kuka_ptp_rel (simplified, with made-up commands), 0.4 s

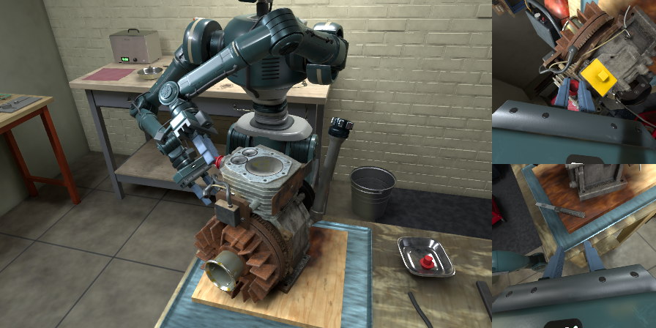R joints 32 39 -59 108 -110 49 -32, 401 -23 64, 13 72 -68, 98 -19 -1, 38. L joints 114 -8 -127 79 -100 103 -4, 540 83 294, 47 75 -47, -81 14 -58, 16. Torso joints 463. Base. Camera 1128 456 697, -77 -38 -52, -42 91 -5

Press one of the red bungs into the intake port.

R: PTP_REL {A1 0.11, A2 -0.22, A3 -0.09, A4 -0.04, A5 -0.29, A6 0.15, A7 0.29}
L: PTP_REL {A1 0.68, A2 2.85, A3 -0.81, A4 2.86, A5 -0.97, A6 -1.11, A7 0.34}
L: GRIP(0.3)
SET_base({forward -0.1, left -0.2, turn_left -0.05})
